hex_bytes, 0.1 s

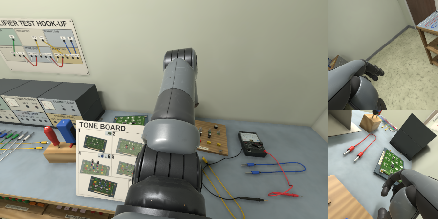R 7 558 667, 1 100 0, -100 1 9, 13, tips 17 26 108, 26 66 109, 6 44 75, -13 40 67. L -531 224 -267, 0 100 0, 99 0 -12, 96, tips 17 13 122, 29 -106 123, 6 -107 125, -18 -107 121. Base. Head -83 35. Camera 608, 0 58 81, 100 0 0

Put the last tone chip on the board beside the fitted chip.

84A6E580280B8037EBDED800800800800800800800800800800800800800800800800800800000800800800800800800800800800800800800800800800800800
